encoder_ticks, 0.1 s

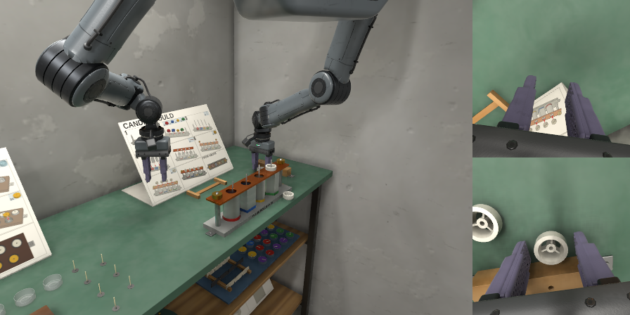R joints 6 -6 -2 62 17 -68 56, 429 -201 20, 0 0 -100, 94 34 0, 54. L joints 9 43 -38 98 -74 -50 83, 323 271 131, 0 0 -100, 48 88 0, 37. Torso joints 728. Base. Camera -549 508 521, 80 -48 -35, -51 -86 0
2120,1975,2029,2756,2247,1274,2688,54,2151,2532,1618,3164,1205,1485,2988,37,728,0,0,2048

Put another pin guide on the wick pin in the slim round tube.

2120,1975,2029,2756,2247,1274,2688,32,2151,2532,1618,3164,1205,1485,2988,37,728,0,0,2048
